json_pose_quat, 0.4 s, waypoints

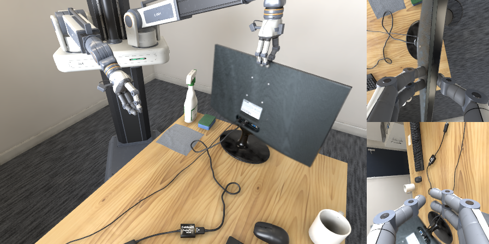R 627 104 288, 69 41 -60, -46 -39 -80, 6, tips 0 -12 145, 12 11 147, -12 11 147. L 596 591 399, 7 5 -100, -43 90 2, 10, tips 0 18 145, 12 -10 146, -12 -10 146. Camera 1268 141 680, -79 16 -59, 20 98 -1
{"right": {"position": [0.627, 0.104, 0.288], "rotation": [0.379, -0.798, 0.402, -0.241], "gripper": 0.006, "thumb": [0.000, -0.012, 0.145], "index": [0.012, 0.011, 0.147], "middle": [-0.012, 0.011, 0.147]}, "left": {"position": [0.596, 0.591, 0.399], "rotation": [0.042, -0.221, 0.974, 0.019], "gripper": 0.010, "thumb": [0.000, 0.018, 0.145], "index": [0.012, -0.010, 0.146], "middle": [-0.012, -0.010, 0.146]}}

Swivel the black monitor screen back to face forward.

{"right": {"position": [0.627, 0.103, 0.288], "rotation": [0.380, -0.797, 0.402, -0.241], "thumb": [0.000, -0.012, 0.146], "index": [0.012, 0.012, 0.147]}, "left": {"position": [0.596, 0.591, 0.407], "rotation": [0.046, -0.323, 0.945, 0.017], "gripper": 0.000, "thumb": [0.000, -0.018, 0.123], "index": [0.012, 0.018, 0.130], "middle": [-0.012, 0.019, 0.130]}}
